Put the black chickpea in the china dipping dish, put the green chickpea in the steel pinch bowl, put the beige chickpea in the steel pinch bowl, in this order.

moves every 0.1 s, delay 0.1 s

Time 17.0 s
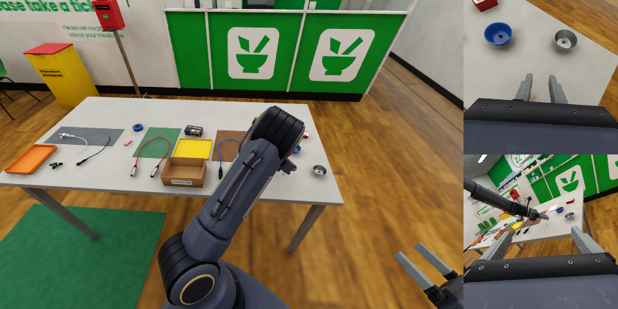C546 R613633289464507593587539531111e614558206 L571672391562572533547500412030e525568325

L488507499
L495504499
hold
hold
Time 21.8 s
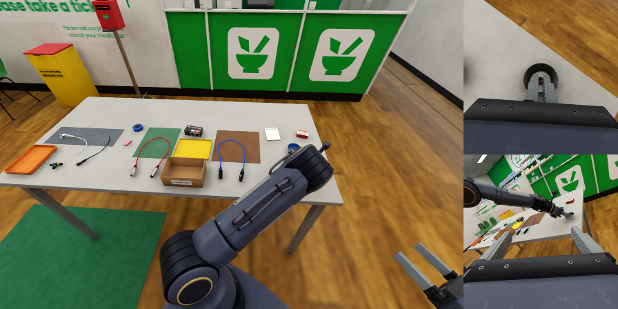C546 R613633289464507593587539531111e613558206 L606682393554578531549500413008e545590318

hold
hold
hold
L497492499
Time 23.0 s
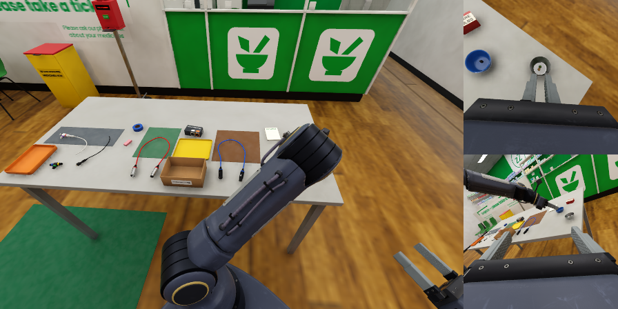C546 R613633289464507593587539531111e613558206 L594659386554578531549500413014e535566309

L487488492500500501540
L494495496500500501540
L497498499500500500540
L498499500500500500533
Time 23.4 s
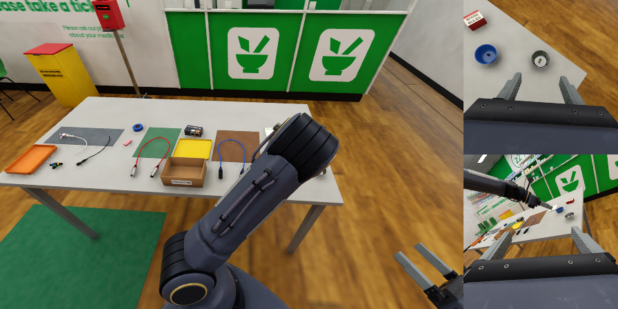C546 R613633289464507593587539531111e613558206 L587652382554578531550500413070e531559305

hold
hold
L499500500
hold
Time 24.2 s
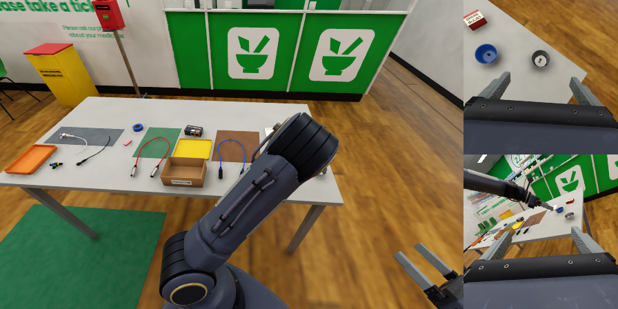C546 R613633289464507593587539531111e613558206 L587652382554578531550500413110e531559305

hold
hold
hold
hold
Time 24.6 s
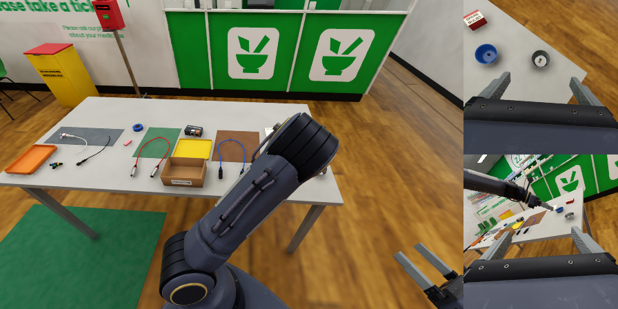C546 R613633289464507593587539531111e613558206 L587652382554578531550500413110e531559305

done
